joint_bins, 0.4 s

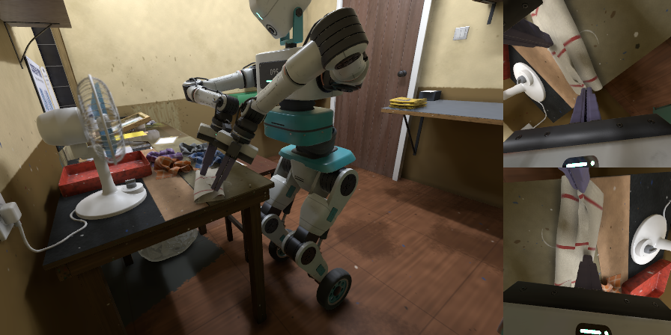R joints 83 16 -98 110 57 -96 27, 448 -50 796, 41 -16 -90, 84 -32 44, 0. L joints 108 35 -128 125 49 -52 -20, 464 100 800, 49 -19 -85, -65 57 -50, 2. Torso joints 281. Base. Camera 714 744 1134, -47 -79 -38, -84 53 -6

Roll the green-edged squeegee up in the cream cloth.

127 128 128 128 127 128 128 0 128 128 128 128 128 128 128 5 128 128 128 128
